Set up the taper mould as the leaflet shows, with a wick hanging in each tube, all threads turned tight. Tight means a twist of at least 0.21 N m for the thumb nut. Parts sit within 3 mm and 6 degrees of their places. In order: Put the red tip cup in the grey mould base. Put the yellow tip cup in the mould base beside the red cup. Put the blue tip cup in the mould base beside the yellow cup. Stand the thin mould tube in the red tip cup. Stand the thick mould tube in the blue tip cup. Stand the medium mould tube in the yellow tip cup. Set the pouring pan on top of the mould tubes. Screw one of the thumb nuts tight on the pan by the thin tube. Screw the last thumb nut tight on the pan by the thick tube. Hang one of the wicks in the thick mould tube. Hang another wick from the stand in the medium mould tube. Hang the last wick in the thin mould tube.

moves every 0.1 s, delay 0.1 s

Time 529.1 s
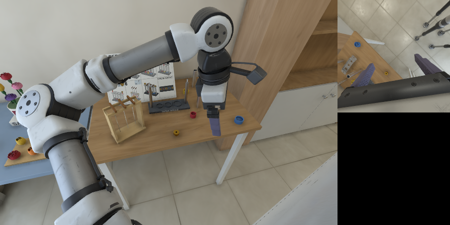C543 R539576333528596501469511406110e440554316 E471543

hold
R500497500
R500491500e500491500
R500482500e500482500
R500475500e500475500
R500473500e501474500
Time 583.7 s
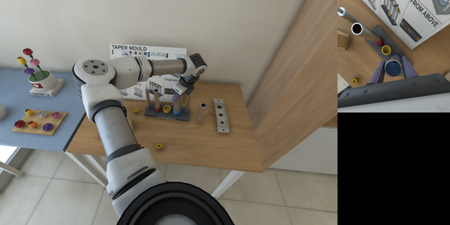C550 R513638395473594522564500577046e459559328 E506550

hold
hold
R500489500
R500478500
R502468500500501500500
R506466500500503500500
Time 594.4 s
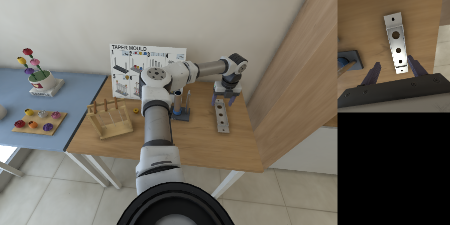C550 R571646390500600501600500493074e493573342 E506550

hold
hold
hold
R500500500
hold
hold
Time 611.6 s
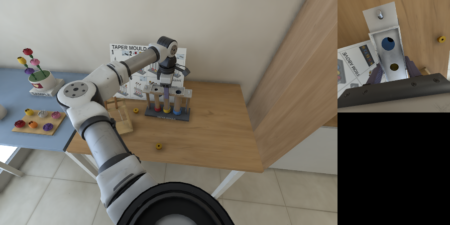C550 R502631396500600500484500401056e449571323 E506550

R500502500500500500500
R500499500
hold
hold
hold
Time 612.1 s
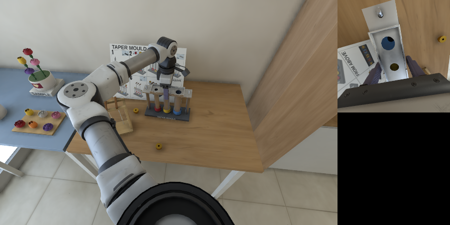C550 R501632396500600500484500401066e449571322 E506550

R500490500
R500480500500499500500
R497478500500496500500
R494483500500493500500
R490488500500488500500
R487490501500483500500
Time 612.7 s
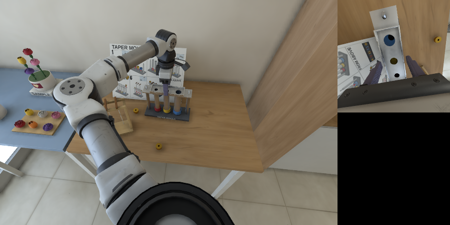C550 R500624396500600500489500401066e448567322 E506550

R485492501500480500500
R484493501500479500482
R482494500500479500500
R480494500499479500500
R480494500499480500500
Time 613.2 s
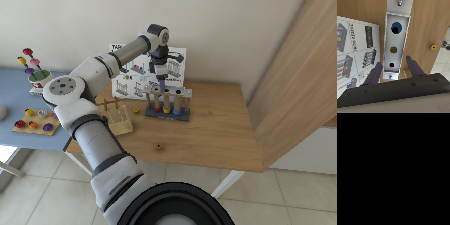C550 R493620396500600500522500403063e445564319 E506550

R479495500500480500500
R479496499500480500500
R480496499500479500500
R480496498500479501500
R481497498500479501500
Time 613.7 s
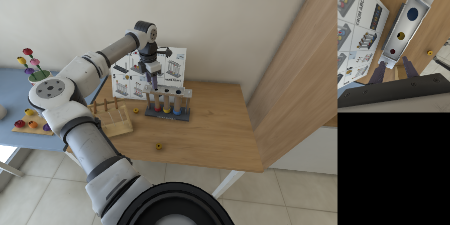C550 R482617396501600500555499417048e442563315 E506550

R481498498500480500500
R482499498500480500500
R482500498500480500500
R483500498500479500500
R483501499500479500500e495504496
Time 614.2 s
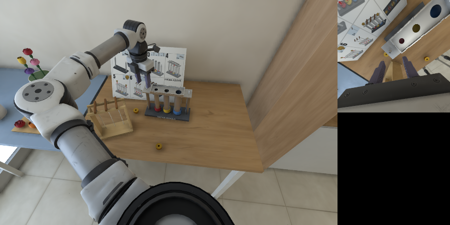C550 R473616395500600500581500442048e438561311 E506550

R484502499499479500500e496503496
R484504500499480500500
R484504500500480500500
R485505501500479500500
R486506501500479500500
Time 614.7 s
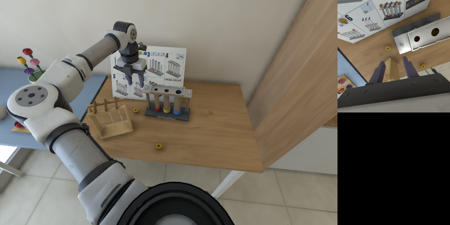C550 R465618395500600500597500474048e436562309 E506550

R487507502500480500500
R488507502500480500500
R489508502500479500500
R490509502500479501500
R491511503500480501500
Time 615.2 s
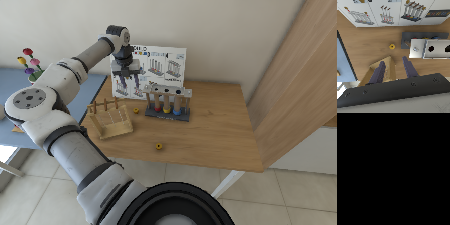C550 R458621395501600500599499511048e435563308 E506550

R492512503500480500500
R494513502500479500500
R495514501500479500500
R498515501500480500500
R499516501500480500500
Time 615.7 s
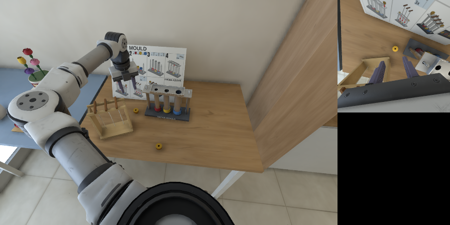C550 R454627396500600500589500546048e435565308 E506550

R501517501500479500500
R501517501500479500500
R502518500500480500500
R503518499499480500500
R503520499499480500500
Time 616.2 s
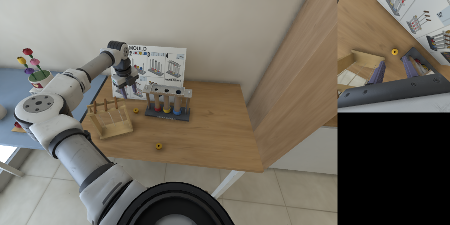C550 R454636397500600501567500574048e435568308 E506550

R503521500500480500500
R503525500500485500500
R503527500500490500500
R502519500500495500500
R500507500
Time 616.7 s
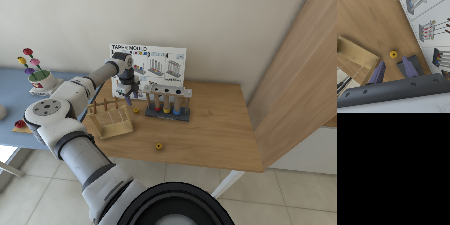C550 R456647397500600500543500590048e435574310 E506550

hold
hold
hold
R501509499
R502519497
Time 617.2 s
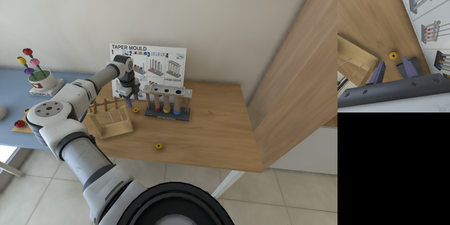C550 R456649397500600500542500591048e435575310 E506550

R502527497
R501528498e501517500
R500525499e502516502
R500519500e502512501
R500510501
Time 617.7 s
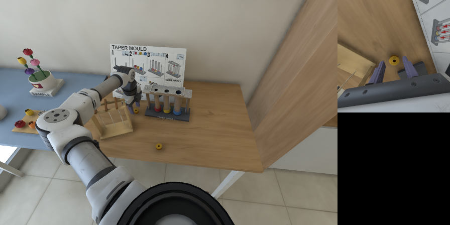C550 R457662395500600500542500591048e436581310 E506550

R500503500
hold
hold
hold
R500500500500500500475
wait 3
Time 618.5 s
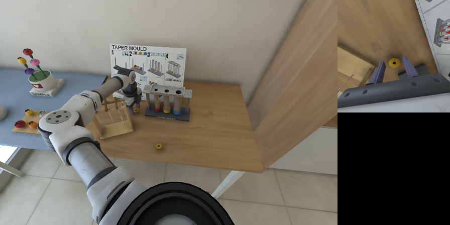C550 R457664396500600500542500591048e436583310 E506550

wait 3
R500500500500500500495
hold
hold
R500490500
R499478502500498500500
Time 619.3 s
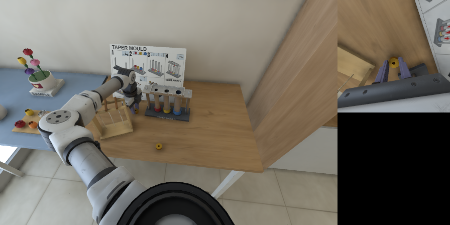C550 R457663395500600500542500591027e436583310 E506550

R495463507500494500500
R492454511500489500500
R495449514500484500500
R500449512499481500500
R509451507499480500500
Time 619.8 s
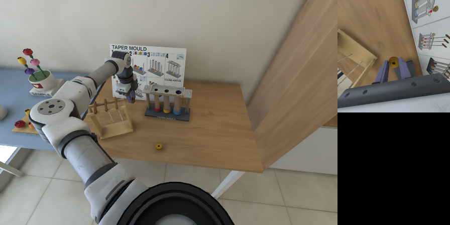C550 R455643400500600500525500597027e437574311 E506550

R516453501500480500500
R519455499500481501500
R519456499500481500500
R523460500499480500500
R527464500499480500500
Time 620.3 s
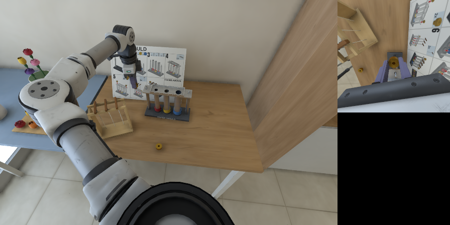C550 R463620401500600500491499600027e440561313 E506550

R530473499500482500500
R528485499500485500500
R520500499500490500500
R511510500
R503510499500498500500
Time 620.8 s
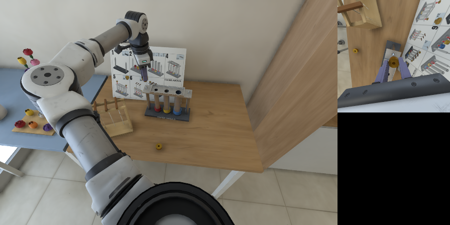C550 R475612401499600500466499594027e444554315 E506550

hold
hold
hold
hold
R498507500500500499500
R497513499499500499500
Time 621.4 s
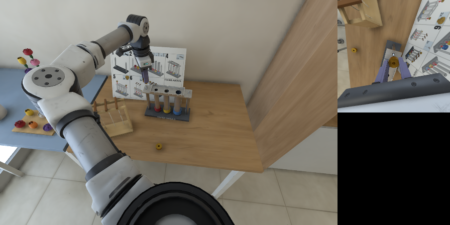C550 R475615400500600500465500594027e444556315 E506550

R497515499
R499511499
R501506499
R501505499
hold
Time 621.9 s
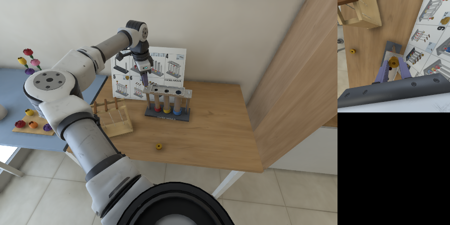C550 R475618400500600500465500594027e443558315 E506550

hold
R499504499
hold
R498504499
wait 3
R501503500
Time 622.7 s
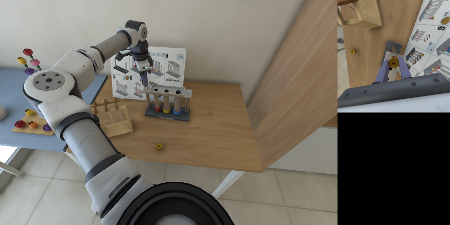C550 R474618400501600500465500594027e443558315 E506550

R503503500
R504503501
hold
hold
hold
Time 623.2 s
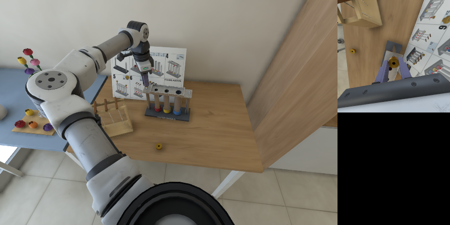C550 R475619400500600499465501594027e443558316 E506550

R500503500
R500507501
R500509501
R500506501501504500500
R500503501501523500500
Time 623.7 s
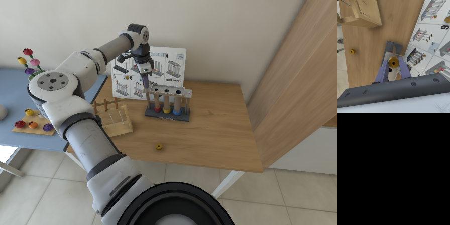C550 R475622400500600499465501594027e443559316 E506550

R500502501501544499500
R500502502501556499500
R500502501502559499500
R500502501502559499500e497510499
R500502501502559499500
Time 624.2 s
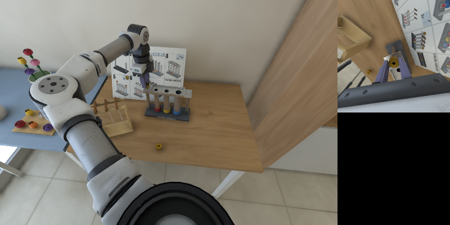C550 R475622400500600500542500591027e443561316 E506550

R500502501501560500500
R500502501501560500500
R500502501501560499500
R500502500501559499500
R500502500501559499500
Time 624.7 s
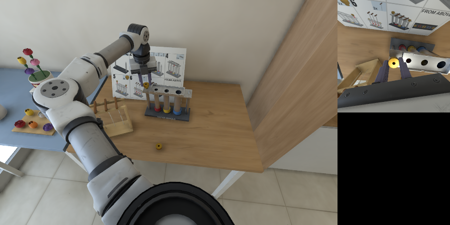C550 R475621401501600499599500511027e443564317 E506550

R500501500501559499500
R500501500501560499500
R500501500501560499500
R499501500501559499500
R499501500501559499500
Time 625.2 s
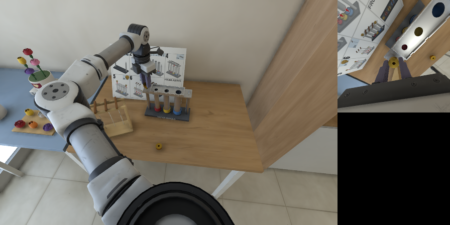C550 R476621401501600499561499421027e442566317 E506550

R499501500501559499500
R499501500501558500500
R499501500502558500500
R499501500502559500500
R498501500501559499500
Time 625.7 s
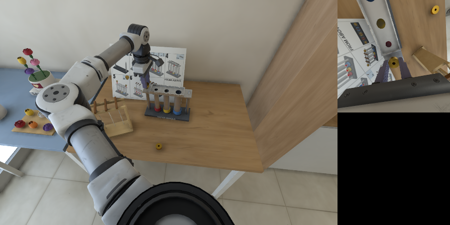C550 R476622400501600499464500407027e442567317 E506550

R498501500501559499500
R498501501501559499500
R498501501502559500500
R498501501502558500500
R498501501502555500500
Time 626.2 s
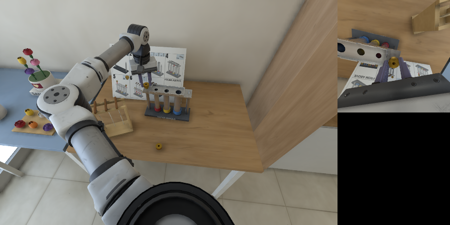C550 R476622400501600499402500482027e442568317 E506550

R498501501501536500500
R499500501501515500500
hold
R499500501500500500500
hold
hold
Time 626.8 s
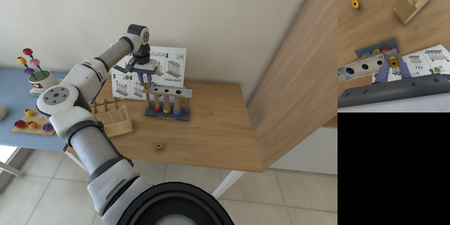C550 R475622400500600499403501525027e442569316 E506550

R499501501500499500511
hold
hold
hold
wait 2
R500499500500488500500
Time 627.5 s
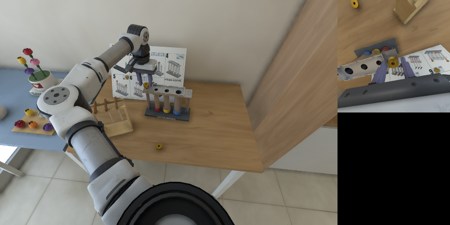C550 R475622400500600499403501524038e442569316 E506550

R500500500500465500500
R500500500499447500500
R500500500499441500500e500500500
R500499500499440500500
R500500500499440501500
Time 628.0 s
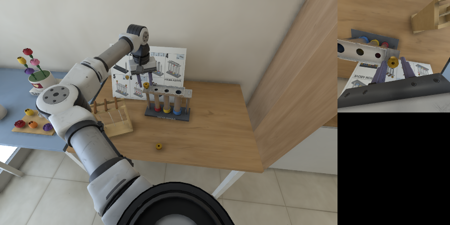C550 R475622400501600499407500464038e442568316 E506550

R500500500499440501500
R501500500499440501500
R500500500499439500500
R500500500499439500500
R500500500499440500500e499501499
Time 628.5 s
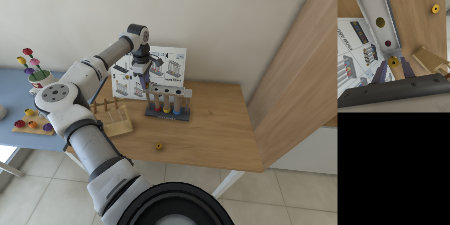C550 R475622400501600499485499401038e442567316 E506550

R501500500499440500500
R501500500499440501500
R500500500499440501500
R500500500499440501500
R500500500500439500500
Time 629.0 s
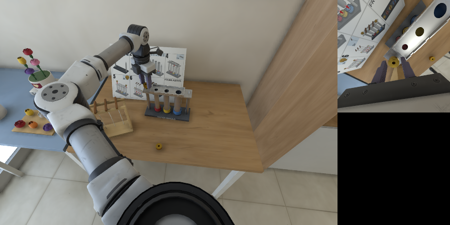C550 R476622400501600499578499437038e442566316 E506550

R500500500500439500500
R500500500499440500500
R500500500499440500500
R501500500499440501500
R500500500499440501500
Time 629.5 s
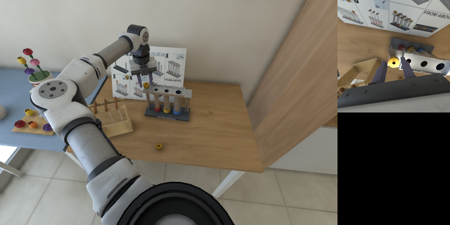C550 R476622400501600500593499536038e442564316 E506550

R500500500499440500500e501498501
R500500500499440500500
R500500500499440500500
R500500500499440500500
R500500500499439500500
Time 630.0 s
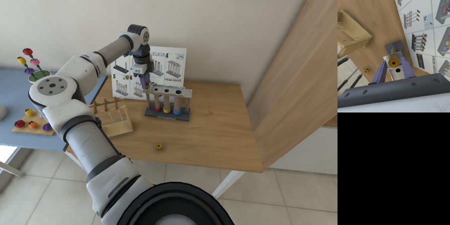C550 R476622400501600500516500599038e443561316 E506550

R500500500499452500500
R500500500499474501500
hold
hold
R500500500500501500486
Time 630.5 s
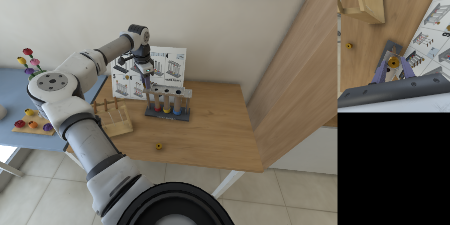C550 R476622400500600499452501588038e443559316 E506550

hold
hold
hold
hold
hold
hold
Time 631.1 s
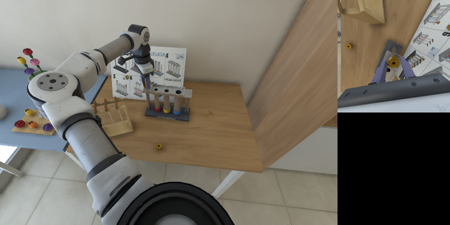C550 R476622400500600499453501588038e443559316 E506550

hold
hold
hold
R500500500500512499495
R500500500501534499500
R500500500501552499500
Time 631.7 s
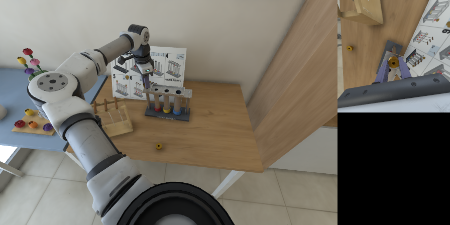C550 R476622400500600499463501593027e443559316 E506550

R500500500501559500500
R500500500501561500500
R500500500501561499500
R500500500502560499500
R500500500502560499500
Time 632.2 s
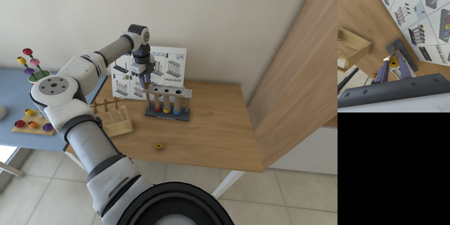C550 R476622400500600499568500573027e443562316 E506550

R500500500501560499500
R500500500501561499500
R500500500501561499500
R500500500501560499500
R500500500501560499500
